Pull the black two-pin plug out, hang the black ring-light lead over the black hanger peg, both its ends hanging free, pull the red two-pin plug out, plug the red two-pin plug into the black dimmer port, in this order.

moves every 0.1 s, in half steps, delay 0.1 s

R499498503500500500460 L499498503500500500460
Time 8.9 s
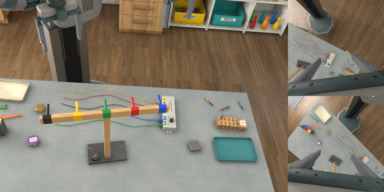C548 R440696482500600500582500557128e356643473 L554702539500600500582500557128e577648620

R502504504500504500460 L499504498500498500460
R505514506500512500460 L498516492500494500460
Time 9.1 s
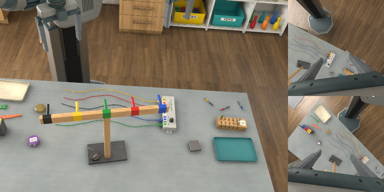C548 R440696482500600500582500557107e356643473 L554702539500600500582500557095e577648620

R514532509500524500460 L495538478500486500460
R523548513500536500460 L494564463500478500460
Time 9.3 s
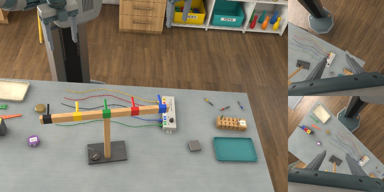C548 R440697482500600500584500554068e357643473 L554703538500600500581500558064e577648619

R529558517500544500465 L492588446500470500469
R532564517500548500500e532500492 L491606435500464500500e502530434
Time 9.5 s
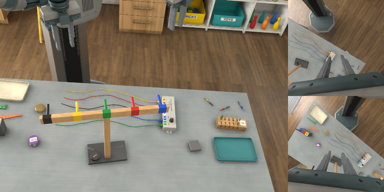C548 R442701483500600500589500545028e358644473 L554709535500600500578500563024e577650617

R532566517500550500500e534498492 L491616430500462500500e498534427
R532566519499550498500e537498492 L490620429497460499500e496538423
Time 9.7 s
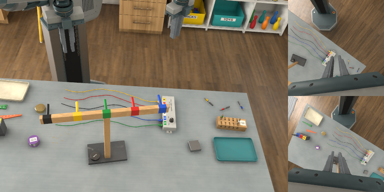C548 R445706484500600500595500532018e360644472 L553718529500600501571500571018e578652612

R531566520499550498500e538502491 L490622429497460499500e495544420
R532566519499550498500e542504490 L489622427497458499500e493548416
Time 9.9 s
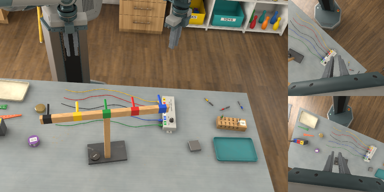C548 R448712486499600500598500519018e363643472 L553727523500600501563499578018e577655606

R532566519500550500500e545504490 L491622426497458499500e490552415
R533566517500550500500e546506490 L491624426497458499500e487556414
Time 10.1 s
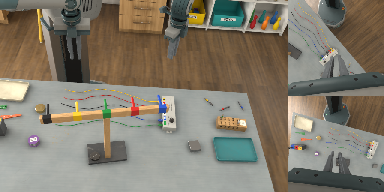C548 R450717487500600500600500505018e366643471 L552737517500600501553499585018e577658599

R532568519500550500500e549506490 L492624428497458499500e485558413
R532566519499550498500e549508490 L491624430498458501500
